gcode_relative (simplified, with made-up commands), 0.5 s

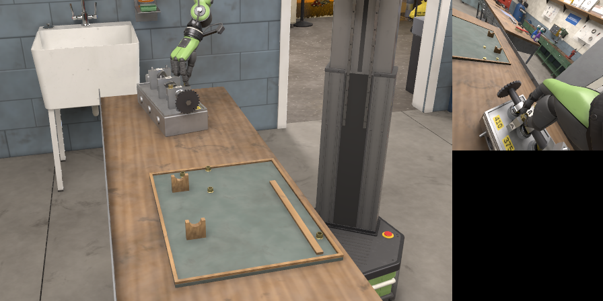R 418 -496 1019, 2 0 -100, 96 -27 2, 0, tips 6 38 124, 24 54 126, 7 45 69, -11 42 62. Base. Camera 1938 240 1562, -84 -33 -43, -36 93 -1

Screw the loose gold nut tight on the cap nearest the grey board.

M100 (thumb) 3.4 -0.6 -1.3
M100 (index) -4.6 0.9 -0.8
